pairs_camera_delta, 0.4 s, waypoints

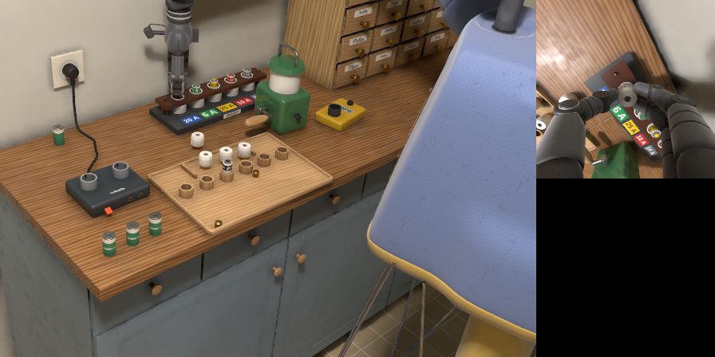R -236 -246 1813, -10 82 57, -9 -58 81, 23, tips 0 -23 176, 15 23 178, -15 23 178. Camera 1817, 9 -82 -57

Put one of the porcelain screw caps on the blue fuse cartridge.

position x=+0 y=+5 z=+4 grip=-15 thumb thumb_x=+0 thumb_y=+11 thumb_z=-4 index index_x=+0 index_y=-8 index_z=-3 middle middle_x=+0 middle_y=-9 middle_z=-3
